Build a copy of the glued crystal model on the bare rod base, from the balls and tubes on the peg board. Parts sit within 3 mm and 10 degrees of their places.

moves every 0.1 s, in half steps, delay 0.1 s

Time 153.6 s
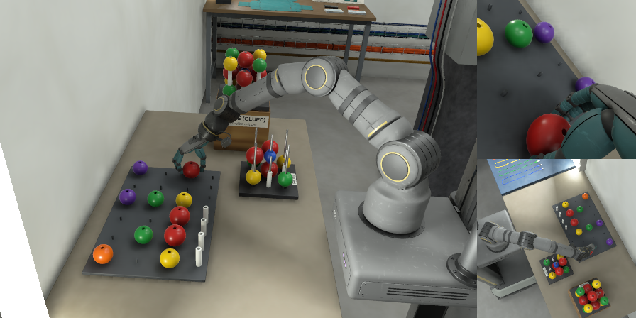C531 R473675520501600500401501488045t513509604i518566605m503567605e554588489

hold
hold
R500490500
R500478500
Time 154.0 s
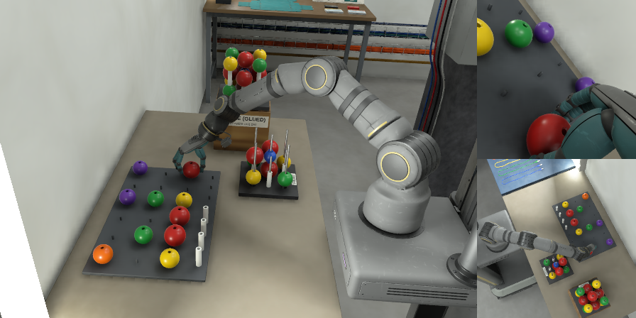C531 R473675520501600500401501488045t513509605i518566606m503567605e554588489

R500462500
R500446500
R502426499
R506408498502496499500
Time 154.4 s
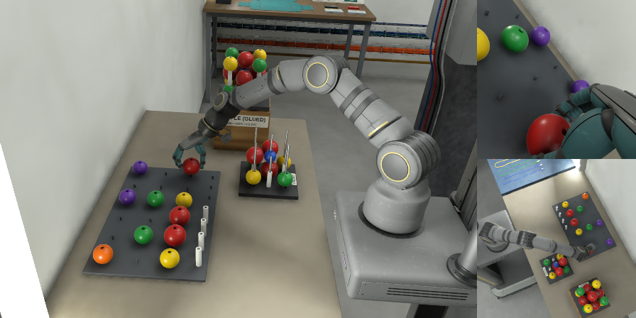C531 R473671520501600500401500488045t513509605i518566606m503567605e555586488

R526398494504490492500
R550394492506480485500
R578394488508472478500
R599396485509464477500
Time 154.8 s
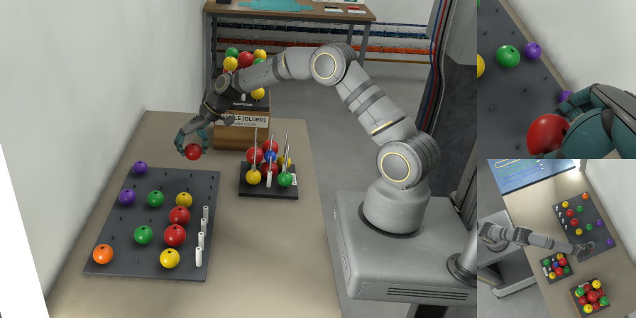C531 R475658519503600501401503484045t513509605i518566606m503567605e557578484

R618400486509458477500
R629408487508454481500
R636418489505450488500
R643428491502448493500t500518498i500489498
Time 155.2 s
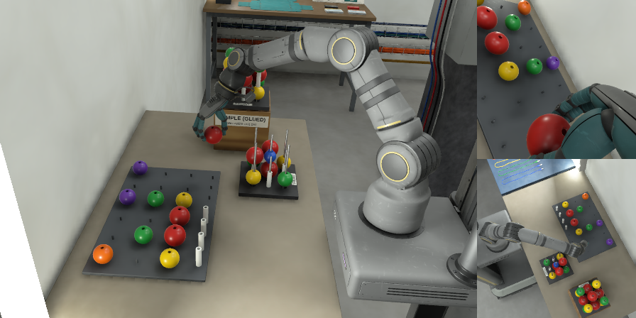C531 R491643517513599508407515466045t513509605i518566606m503567605e566567479

R648438494497448500500
R652450496493448504500
R656466501486450509500
R657482505482452512500
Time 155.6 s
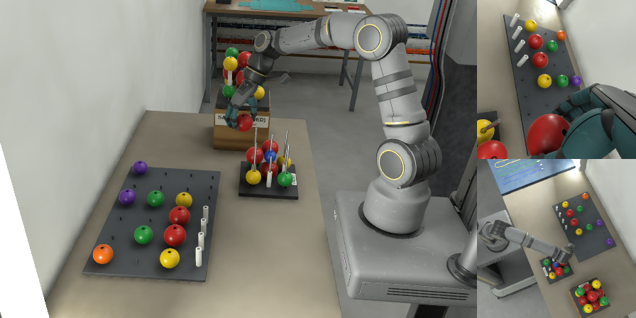C531 R512633517512599512419516444045t512509605i518566605m503567605e577559474

R645500510480460514500
R625514511480466514500
R591522510483476511500
R562524509488484507500
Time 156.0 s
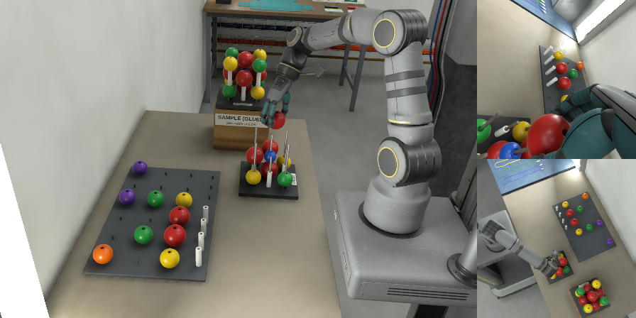C531 R534631517503600505433506426045t512509605i518566605m503567605e585557473

R534518506
R517510502496496501500
R506504501
R502500499499498498500
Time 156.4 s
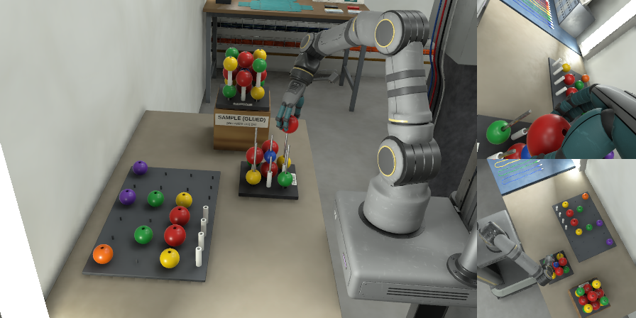C531 R542634518499600500438500422045t512509605i518566605m503567605e586558475

hold
hold
R497510500
R497522500
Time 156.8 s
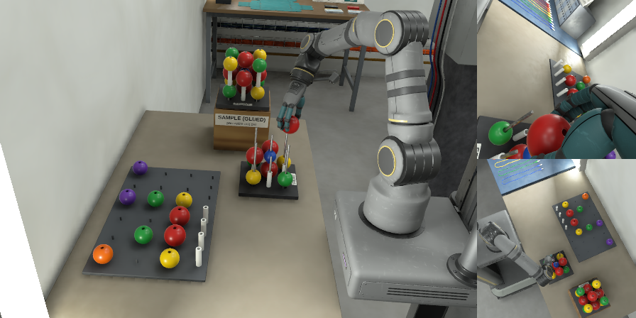C531 R542634518500600500438500421045t512509605i518566605m503567605e586558476

R497542500
R499556498
R499564498
R499564498
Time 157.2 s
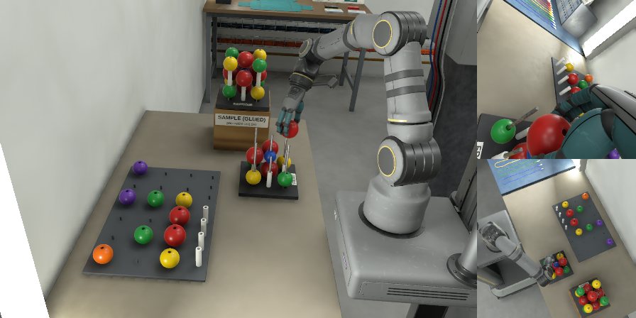C531 R542639518500600500439500421045t512509605i518566605m503567605e586559477

R499554498
R499544498
R500538500
R498542501
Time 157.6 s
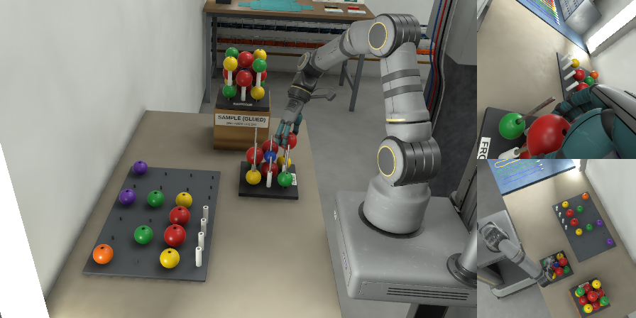C531 R542648518500600499439500421045t512509605i518566605m503567605e585561481

R498552501
R498560501
R499556498
R499544498
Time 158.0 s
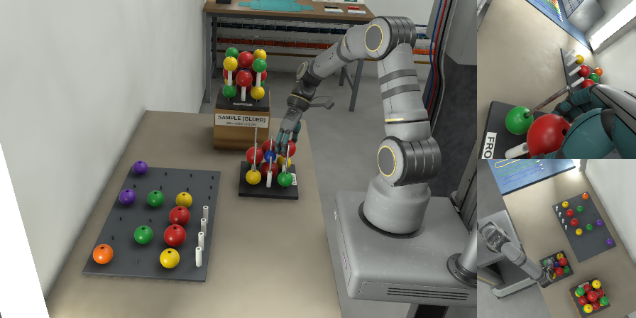C531 R542655518500600499439500421045t512509605i518566605m503567605e584563484

R499528498t502518498m501493499
hold
hold
hold
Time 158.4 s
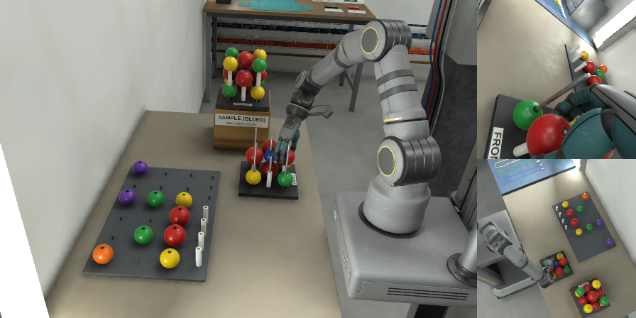C531 R542661518500600500439500421045t513509605i518566605m503567605e583565486

hold
R500496500t501514499i499492499m500495499
R500494500t500505500i500497500m500498500
R500492500t500499500i500501500m500501500
R500490500t500499500i500501500
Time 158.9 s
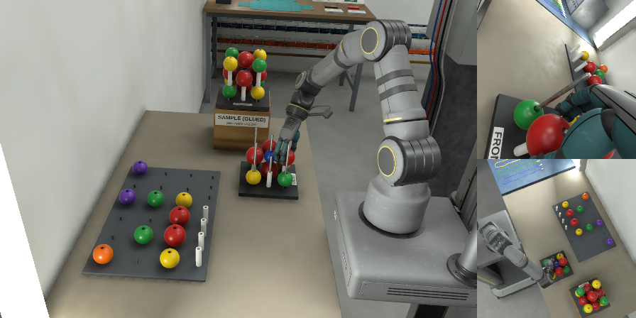C531 R542661518500600500439500421046t513508605i518566605m503567606e583565486

R500484500t500499500i500502500m500502500
R500472500t500498500i500502500m500503500
R499450498t500496500i500506500m500506500
R497424500t500497500
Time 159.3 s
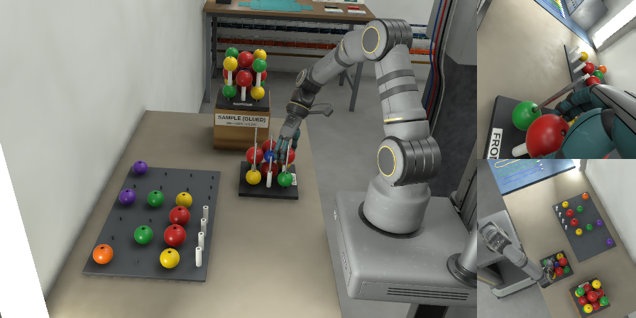C531 R542659518500600500438500421050t513506605i518569606m503569606e583564485

R497402500t500499500
R496390498t500498500i499504500m500503500
R487396487502502499500t500499500
R470412473
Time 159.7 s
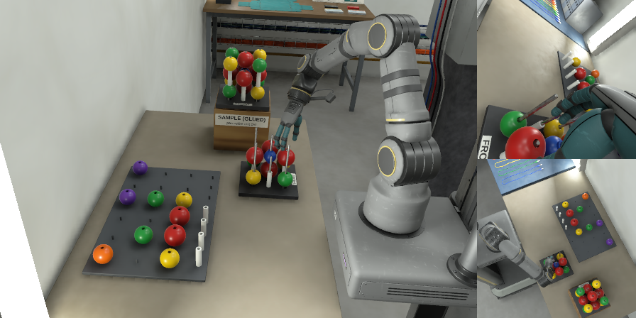C531 R542646518500600500438500421058t513503605i518574606m503574606e585560480

R444436448503504497500
R421458426505506496500
R404478408506508492500
R394494396508510491500
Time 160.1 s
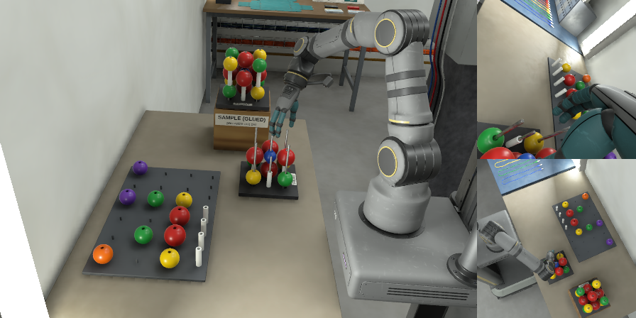C531 R536635512501600502437502422061t513503605i517576606m503576606e585556472

R390510391508512491500
R388520390509512492500
R388528390509512492500
R388534393511512491500
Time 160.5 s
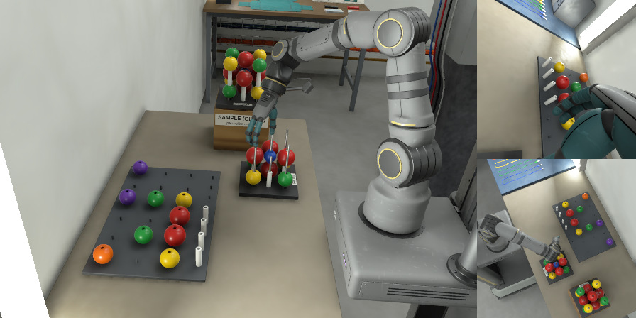C531 R520635497506600506433508426061t513503605i517576606m503576606e582554466

R388540393511512491500
R388544393511512491500
R389548394511512491500
R389552394511512491500
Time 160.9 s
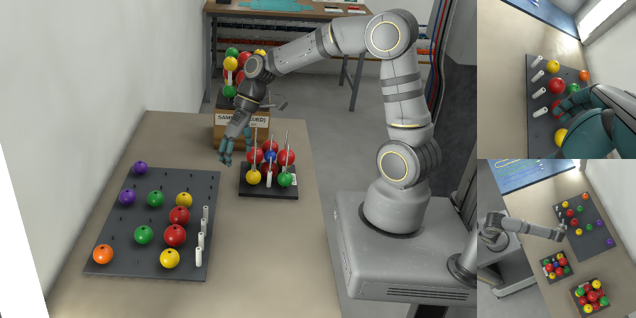C531 R504640482512599510430516431061t513503605i517576606m503576606e576555464

R392556394511512491500
R392558394511512491500
R395562398509512492500
R399566402509510492500
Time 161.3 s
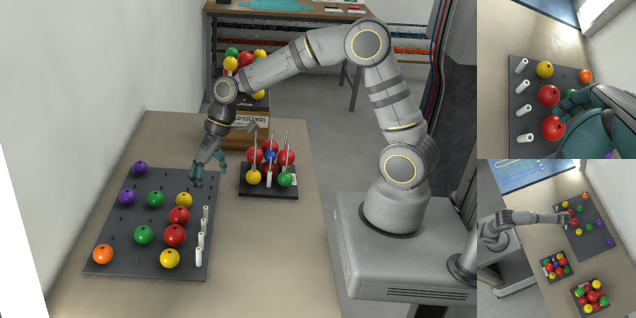C531 R488648466518597515427523436061t513503605i517576606m503576606e565560464

R408566413508510494500
R420562426506508495500
R441552445505506496500
R461540465
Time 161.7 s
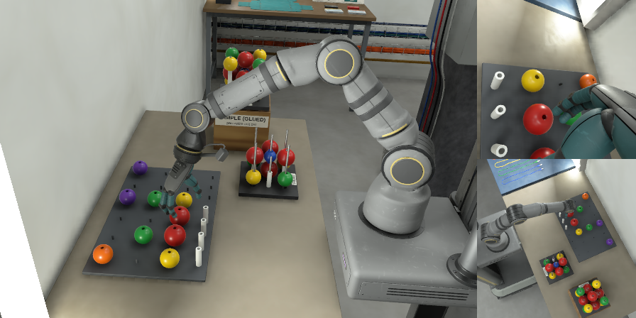C531 R474657452523596517424529441061t513503605i517576606m503576606e551569459

R480526482
hold
hold
hold
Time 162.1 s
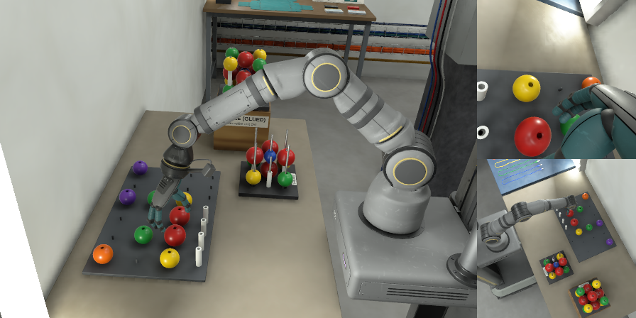C531 R469663448525595518424531443061t513503605i517576606m503576606e546574457

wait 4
R500498503
hold
hold
R498506501
R500516500
R500536500
